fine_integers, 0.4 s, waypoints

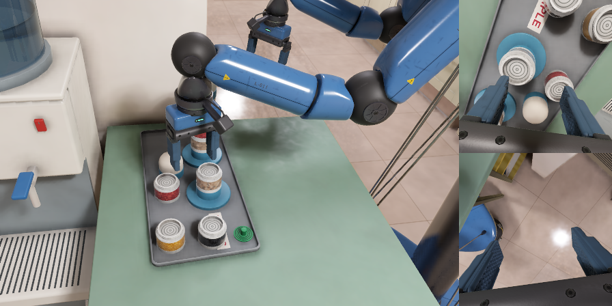R 534 -105 108, 8 5 -100, 97 -24 6, 94. L 541 378 112, 0 0 -100, 65 76 0, 71. Base. Camera 285 931 625, 24 -74 -63, -93 -35 6
53368,-10524,10812,24660,19252,1370,9400,54124,37807,11249,-10815,-29493,-40,7068,0,0,0

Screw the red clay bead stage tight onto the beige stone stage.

53437,-10504,10749,24663,19255,1359,9400,59045,39946,8255,-8862,-30134,-37,7068,1,-1,0
